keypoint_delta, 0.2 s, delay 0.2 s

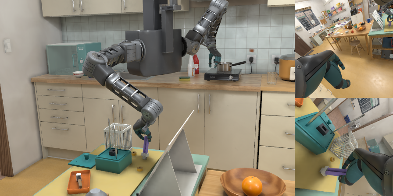R -24 532 1386, 29 87 39, -79 -1 62, 12, tips 15 28 124, 16 65 125, 7 44 67, -10 42 60. L 470 313 2247, -15 98 -9, -47 1 88, 23, tips 15 -20 124, 15 -73 125, 7 -43 74, -10 -40 66. Base. Camera 644, -1 23 97, 100 3 0

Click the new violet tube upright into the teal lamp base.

R473514464519467542538467527t500506499i500495499m500500499r500500499 L500500500498500504503500496t500500500i500500499m500500500r499500500 B500500500
